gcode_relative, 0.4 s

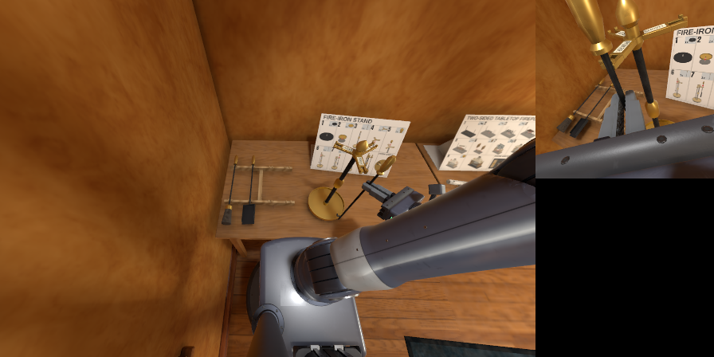R 285 -155 363, 81 52 -29, 53 -85 -3, 6. Base. Head 0 57. Camera 9 153 835, 54 0 -84, 0 -100 0

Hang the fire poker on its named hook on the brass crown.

G91 G1 X-6.2 Y18.3 Z2.9 A-0.2 B-1.7 C1.4 S0.2
